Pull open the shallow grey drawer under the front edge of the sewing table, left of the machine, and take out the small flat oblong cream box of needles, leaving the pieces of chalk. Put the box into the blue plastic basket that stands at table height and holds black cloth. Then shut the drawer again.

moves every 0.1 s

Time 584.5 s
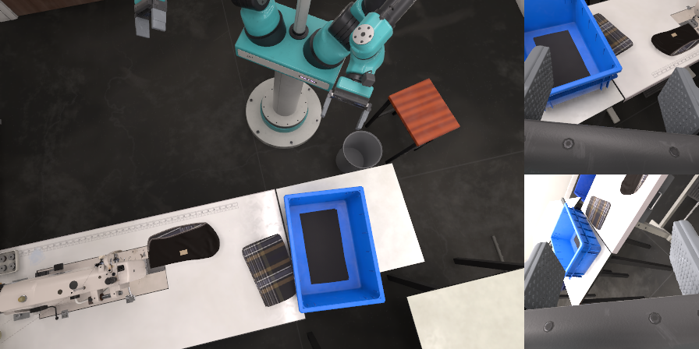C577 R413692399497537407429564528094 L552695330465531412407502538094

R500500500500500500460
R501507494501499498460
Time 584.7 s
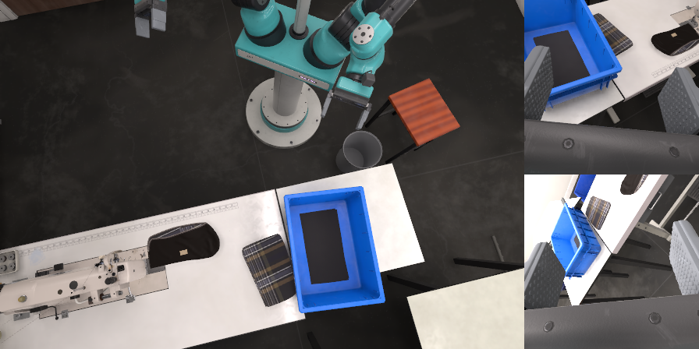C577 R414693399498537407429564528089 L552695330465531412407502538094

R503519485503498495460
R504529477504497492460
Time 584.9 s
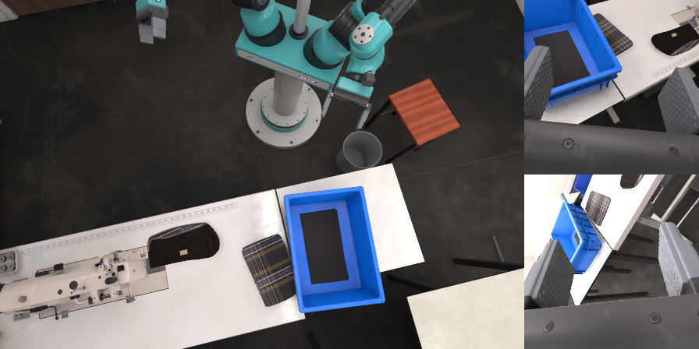C577 R414698395501540408431567528071 L552695330465531412407502538094

R505534473504497491460
R505539470505497490462
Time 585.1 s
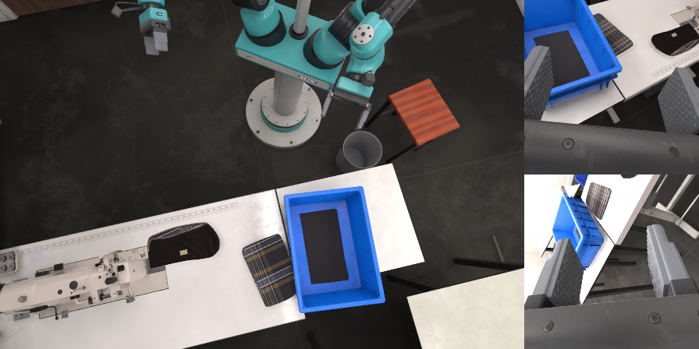C577 R416705389506543410436571529053 L552695330465531412407502538094

R505543467505496489500
R505544465505497488500
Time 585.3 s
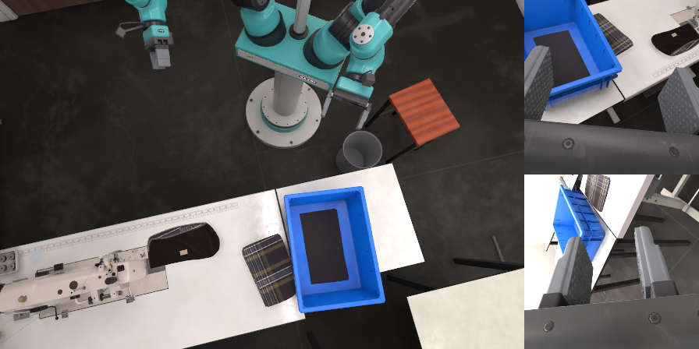C577 R417715382513545412441575530035 L552695330465531412407502538094

R506544465504498488500
R506544465503497489500
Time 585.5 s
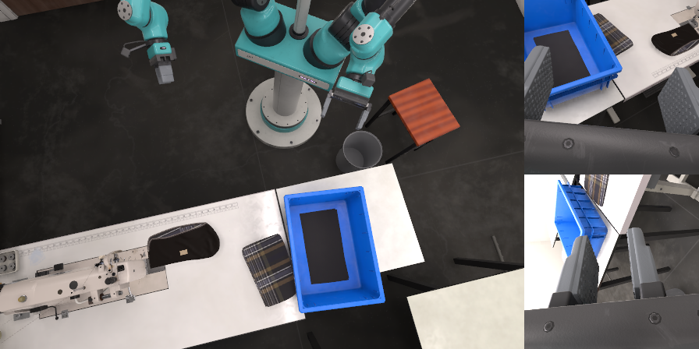C577 R418724374518547413448579532028 L552695330465531412407502538094

R505544465503498490500
R506544464503499490500
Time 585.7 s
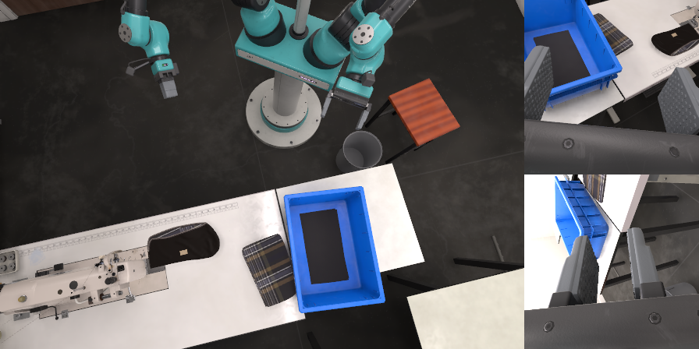C577 R419734366523547415453582533028 L552695329465531412407502538094

R506543466502499490500
R505544465502500490500
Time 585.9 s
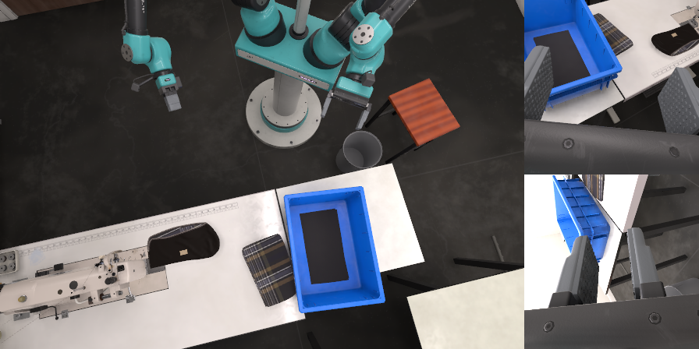C577 R421743359527547416459585534028 L552695330465531412407502538094

R504543465501500491500
R505543465501501492500
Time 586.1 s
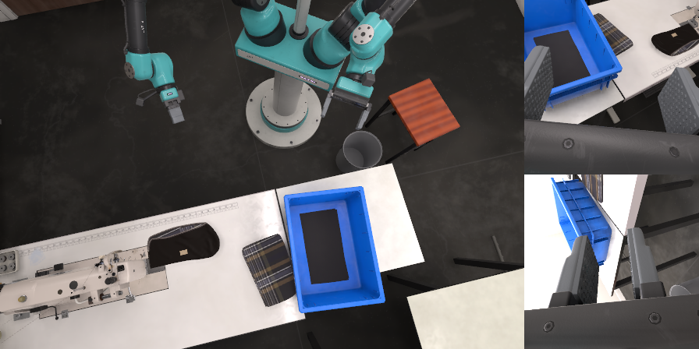C577 R422753351530546416465587535028 L552695330465531412407502538094

R505544465500501492500
R505542465499502492500
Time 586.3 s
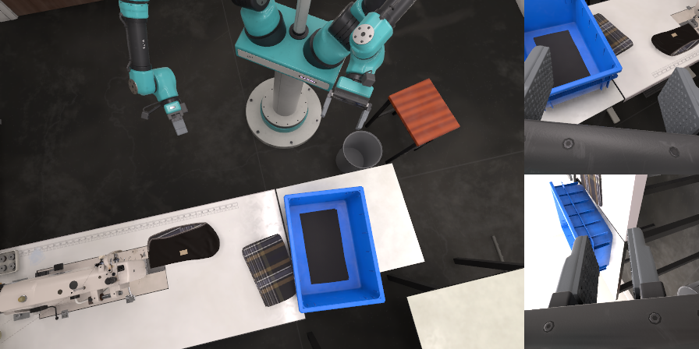C577 R423762343532544416471589535028 L552695330465531412407502538094

R504543464499502493500
R504543464499503494500
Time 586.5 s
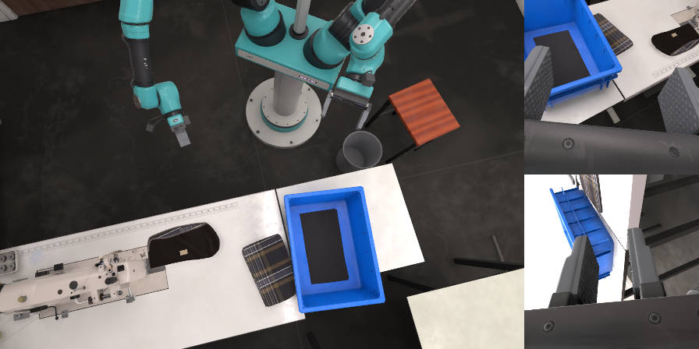C577 R424772335533542415476590535028 L552695329465531412407502538094

R504542465498503494500
R504543464497503494500
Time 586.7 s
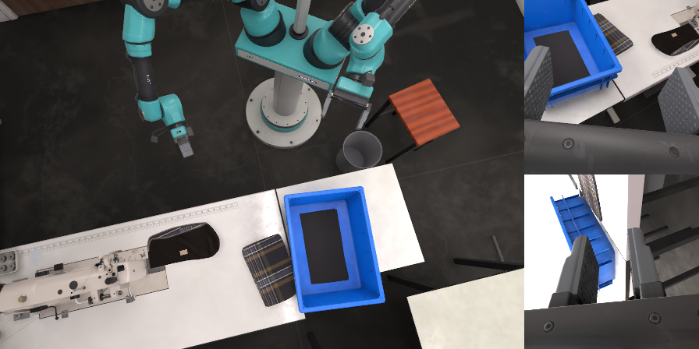C577 R425781327533539414481592534028 L552695329465531412407502538094

R503542465497504495500
R503542465497504496500
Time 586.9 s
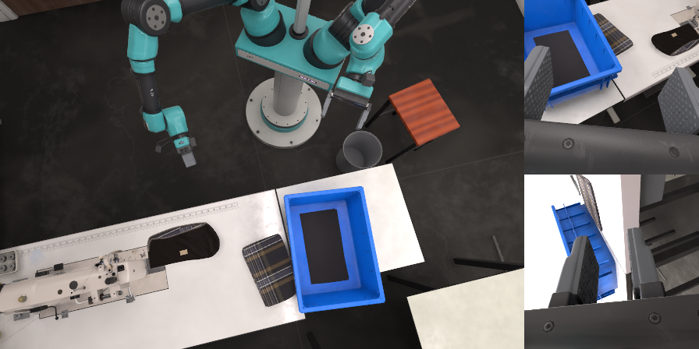C577 R426790320532536412485593533028 L552695330465531412407502538094

R504542464496504496500
R504541464495505497500
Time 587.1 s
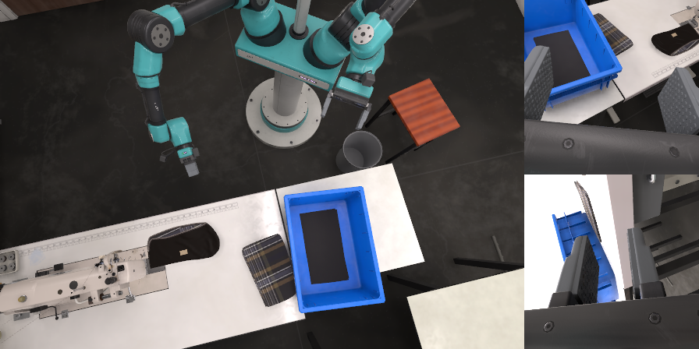C577 R427800312531532411489595531028 L552695330465531412407502538094

R504541464495505498500
R504541465495505498500
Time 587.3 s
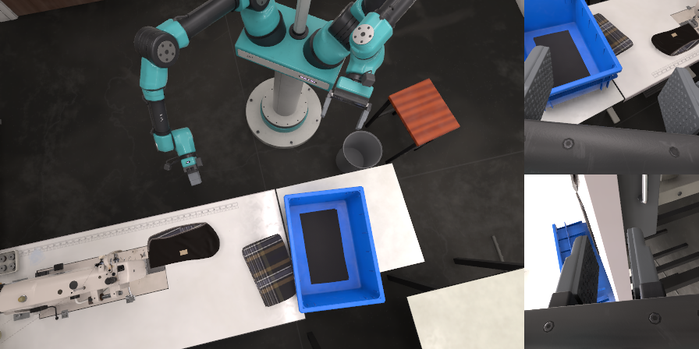C577 R428809304528529408492596528028 L552695330465531412407502538094

R504541465494506498500
R504535470494506499500
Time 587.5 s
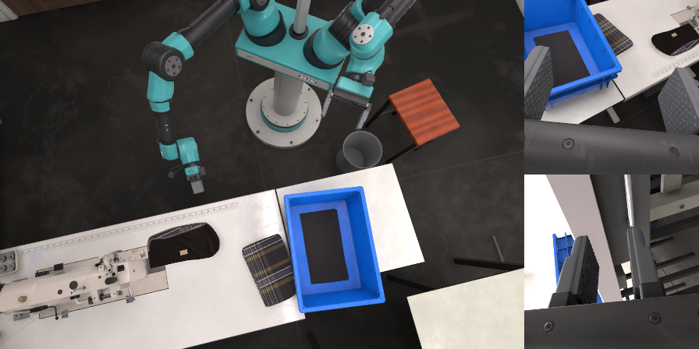C577 R429818297525525406494597524028 L552695329465531412407502538094

R504527477495504499500
R502516486497503500500
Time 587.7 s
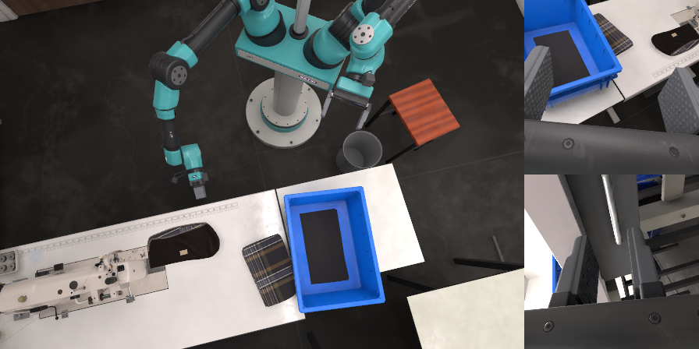C577 R430823292523521405496598521028 L552695329465531412407502538094

R500505495
hold
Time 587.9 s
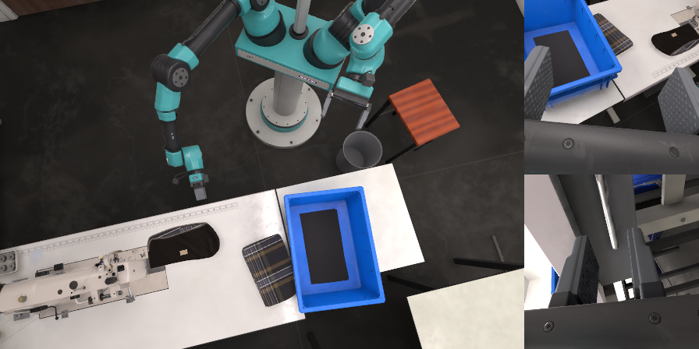C577 R430823292522521405495598521028 L552695330465531412407502538094

hold
hold
R500500498
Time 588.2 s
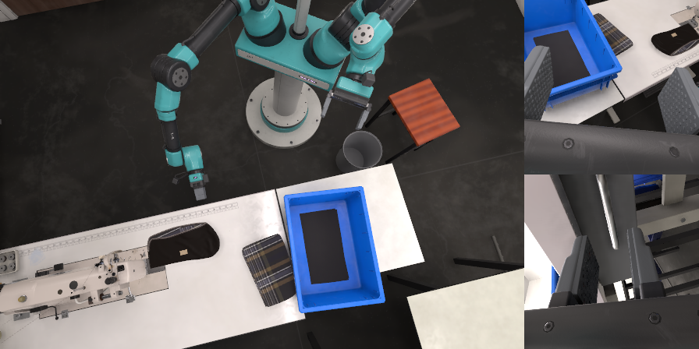C577 R430823292522521405495598521028 L552695329465531412407502538094

R501501491
R503503484
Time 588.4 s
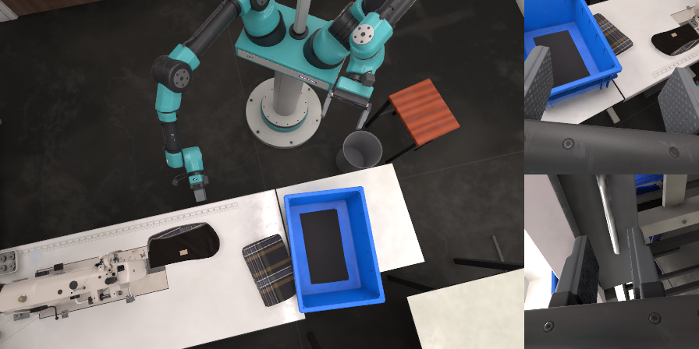C577 R430824289522521405495598520028 L552695329465531412407502538094

R504504481
R504504481
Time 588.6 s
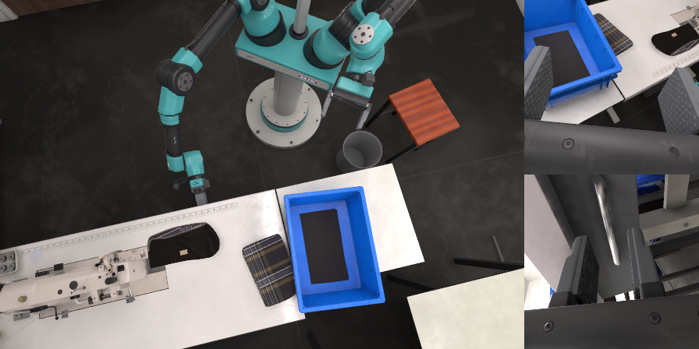C577 R431825285522521405495598520028 L552695330465531412407502538094

R503503483
R503503487
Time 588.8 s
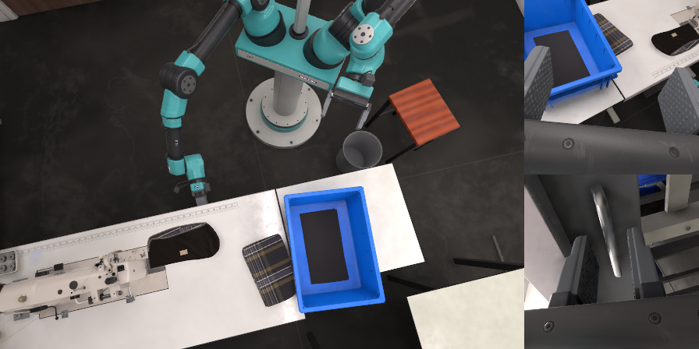C577 R432825282522521405495598520028 L552695330465531412407502538094

R502501493
hold
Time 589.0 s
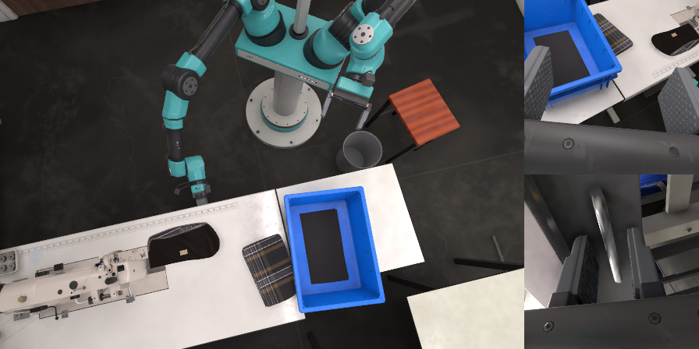C577 R432826281522521405495598521028 L552695330465531412407502538094

hold
hold
R500500500500500500472
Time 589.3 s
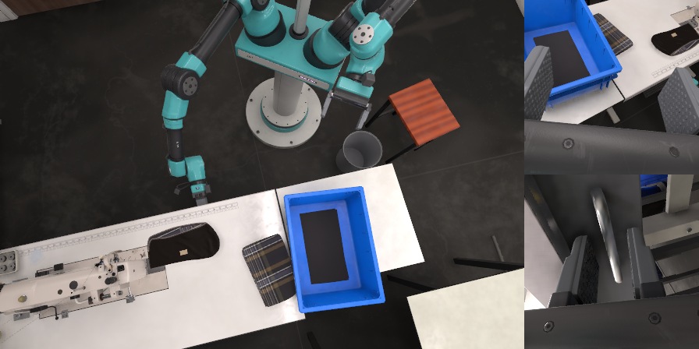C577 R432826281522521405495598521028 L552695329465531412407502538094

hold
hold
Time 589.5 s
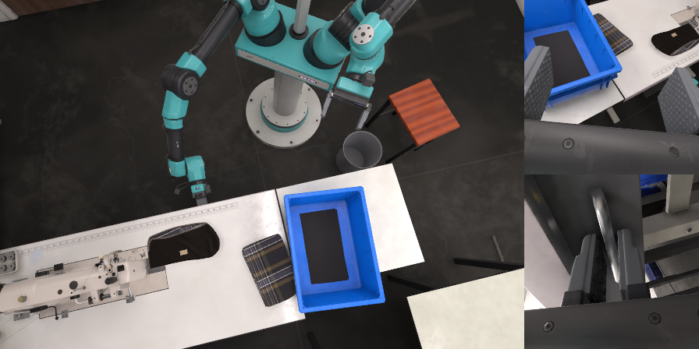C577 R432826281522521405495598521010 L552695329465531412407502538094

hold
hold
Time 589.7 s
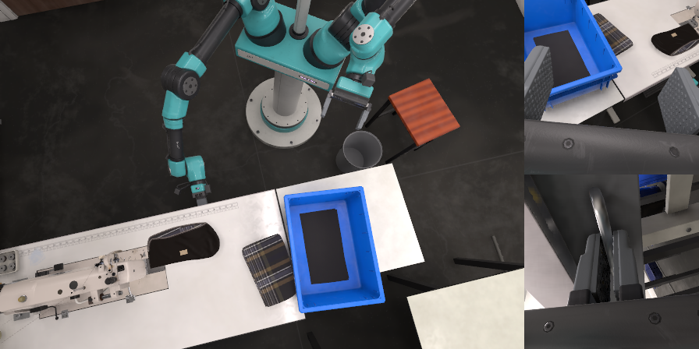C577 R432826281522521405495598521008 L552695329465531412407502538094

hold
R498499507
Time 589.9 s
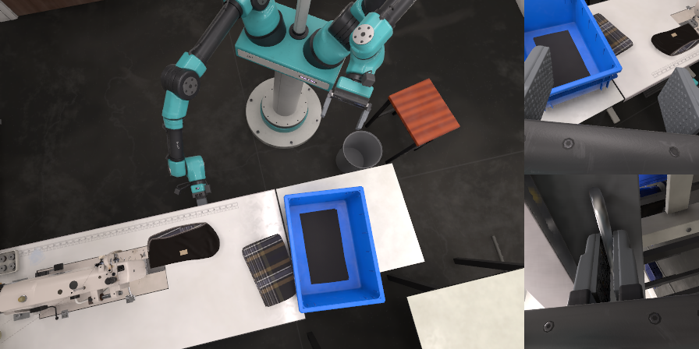C577 R432826281522521405495598521008 L552695329465531412407502538094

R495499519
R492500532
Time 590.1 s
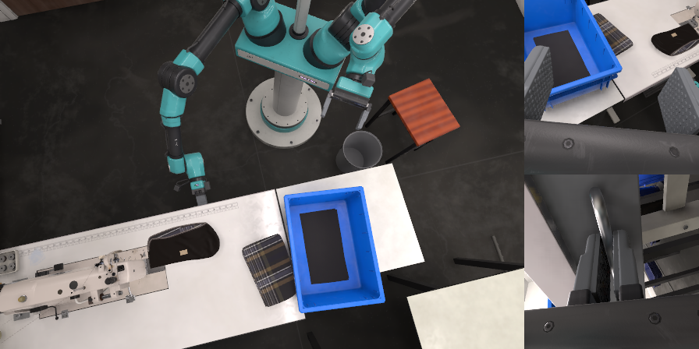C577 R431826286521521405495598521008 L552695329465531412407502538094

R490500541
R489500546
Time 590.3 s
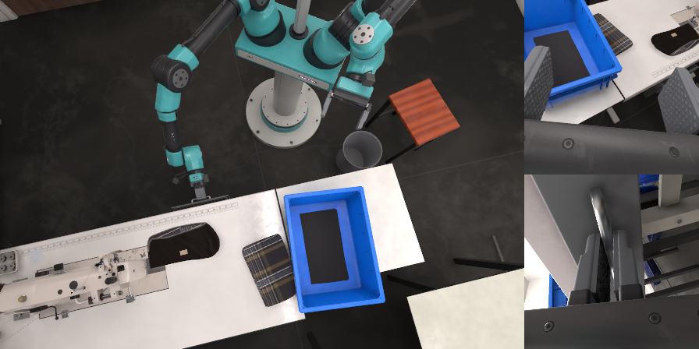C577 R429826295521521405495598520008 L552695329465531412407502538094

R489500548
R488501547
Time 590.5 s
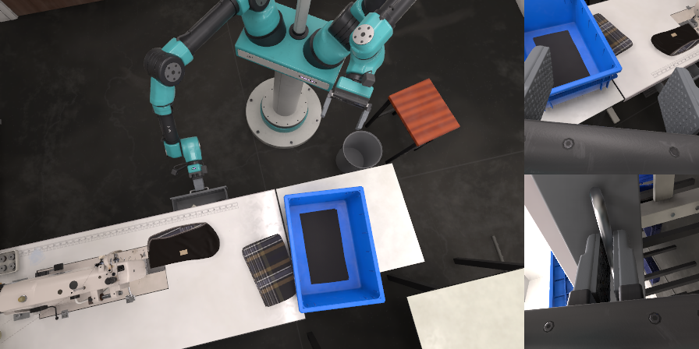C577 R427826305521521405495598520008 L552695329465531412407502538094

R488501548
R488501549
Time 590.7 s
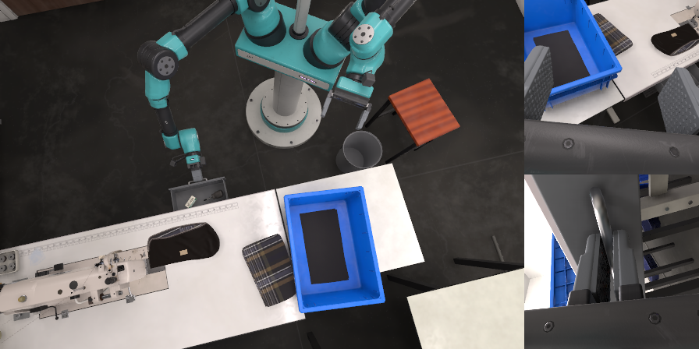C577 R425826315521521404495598520008 L552695330465531412407502538094

R488501547
R489501543
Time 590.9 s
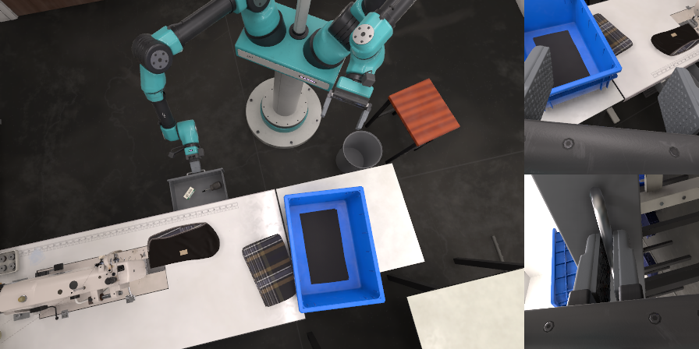C577 R422826325521521404495598520008 L552695330464531412408502538094

R491501534
R493501523
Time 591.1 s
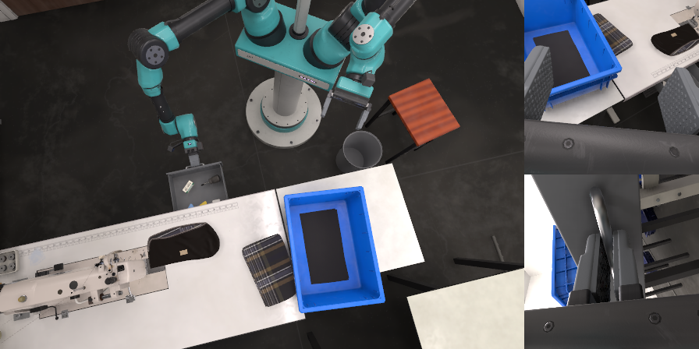C577 R421826331521521404496598520008 L552695330465531412407502538094

R496501510
hold
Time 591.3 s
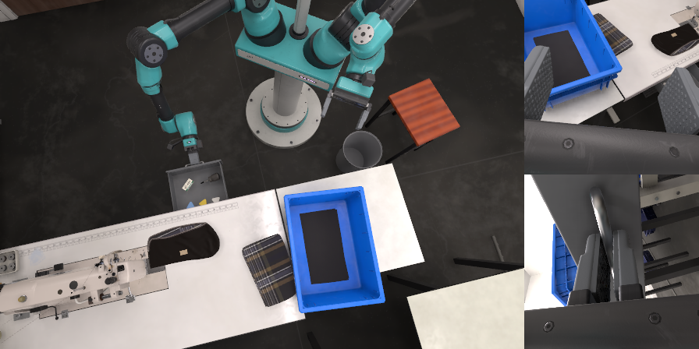C577 R421826333522521405496598520008 L552695330465531412407502538094

R498501501
hold
L494505499501501499460
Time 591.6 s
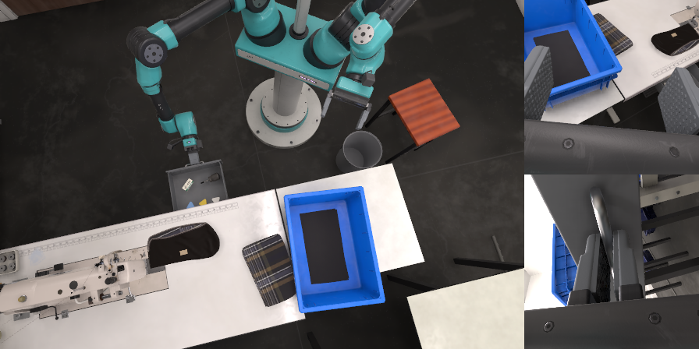C577 R421826333522521405496598520008 L552695330465531412407502538094

L483513497503502498460
L471521495506503497460
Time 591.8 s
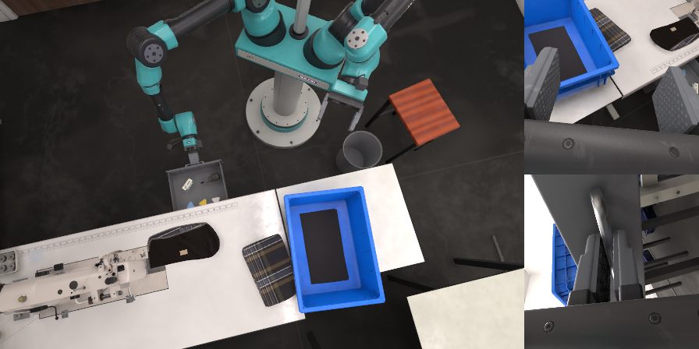C577 R421826333522521405496598520008 L547699329464534413408503540078

L462527494507504497467
L456532493508505496500
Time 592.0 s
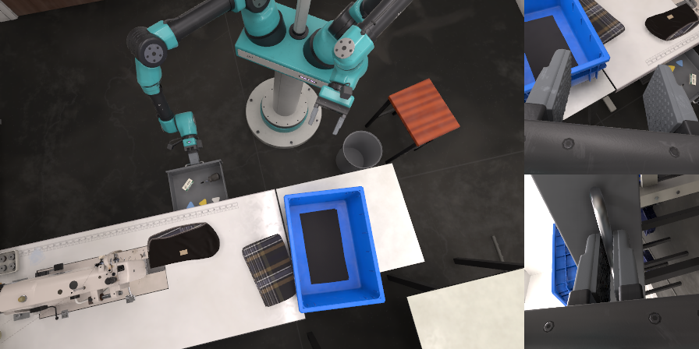C577 R421826333522521405496598520008 L538705327462540417410503543060

L456532493508504496500
L455533493508504496500
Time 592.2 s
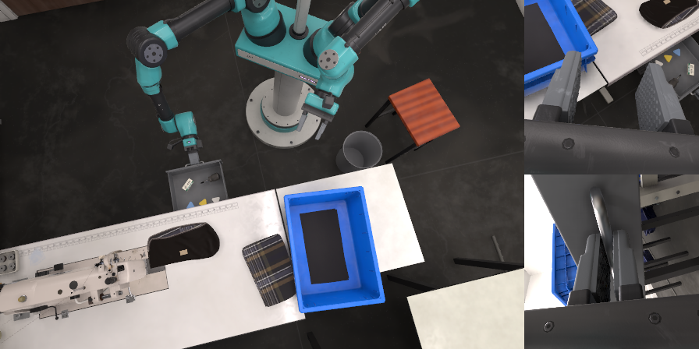C577 R421826333522521405496598520008 L529712325461546420411503545050

L456533493508504496500
L455533493507503496500
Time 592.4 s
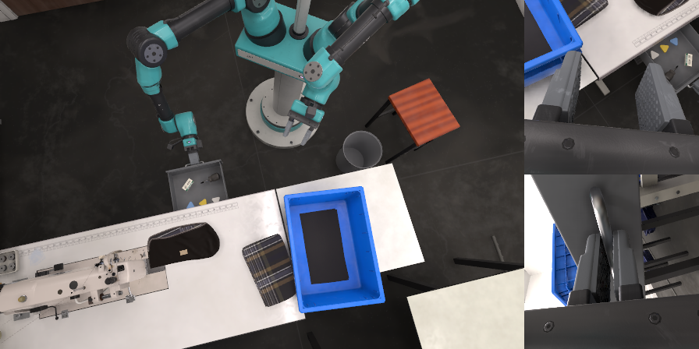C577 R421826333522521405496598520008 L519719324460552424412503548050

L456532493507503496500
L456532493506503496500
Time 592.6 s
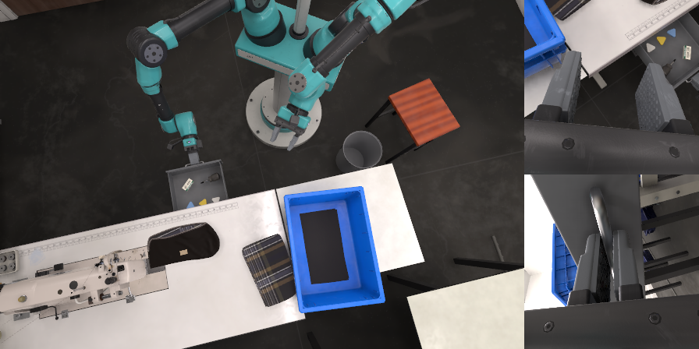C577 R421826333522521405496598520008 L510726322461557428413503550050

L456532493506502497500
L456532493506502498500
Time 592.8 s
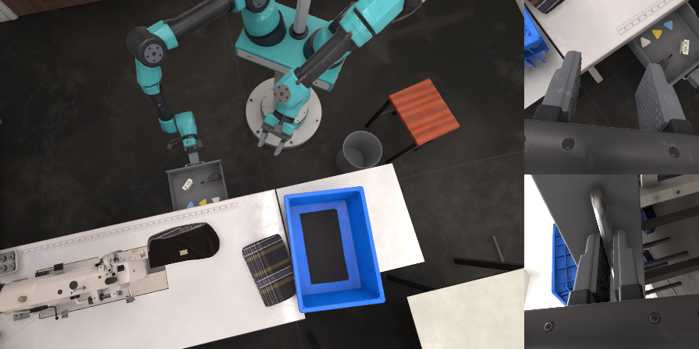C577 R421826333522521405496598520008 L500733320461561431414503551050

L457531493505502498500
L457531493505501498500
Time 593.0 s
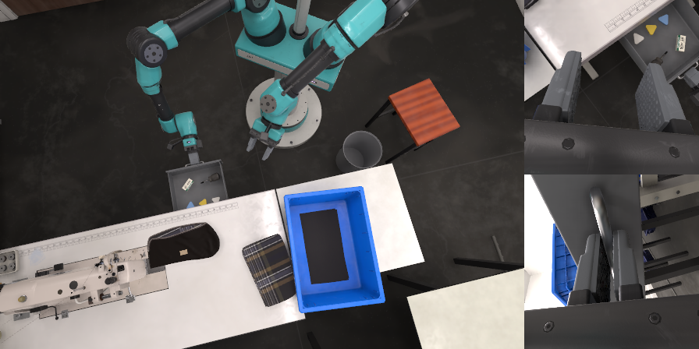C577 R421826333522521405496598520008 L491740319461564434415502552050

L457531493504501498500
L456532492504501498500
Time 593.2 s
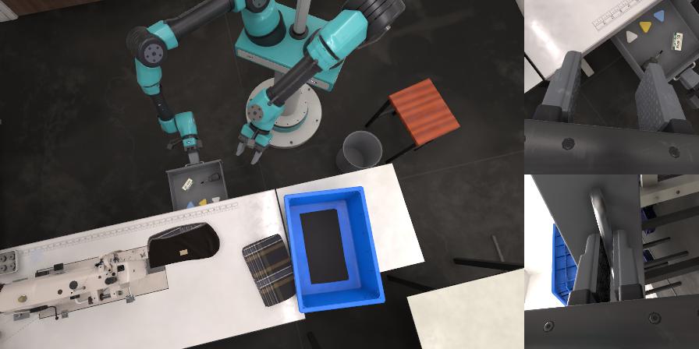C577 R421826333522521405496598520008 L481747317462567436415502553050

L456532492504501499500
L457530493504501499500
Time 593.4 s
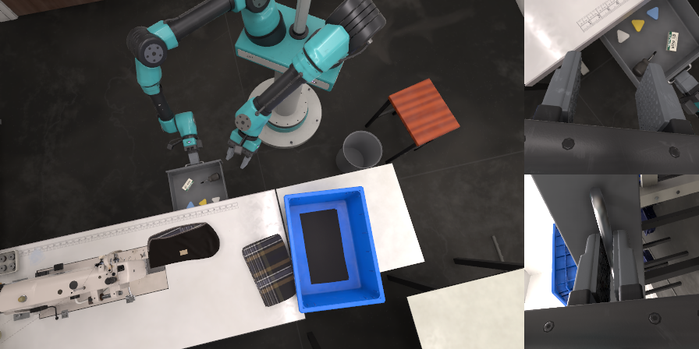C577 R421826333522521405496598520008 L472754315462569438415501553050

L456531493504500499500
L457531493505500498500
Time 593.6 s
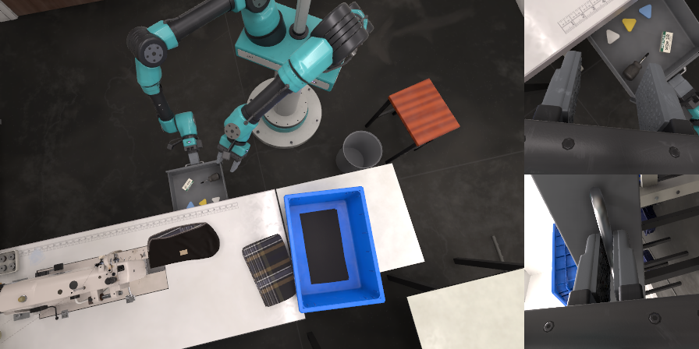C577 R421826333522521405496598520008 L462761313464572441415501553050

L456532493506501497500
L457531493507501496500
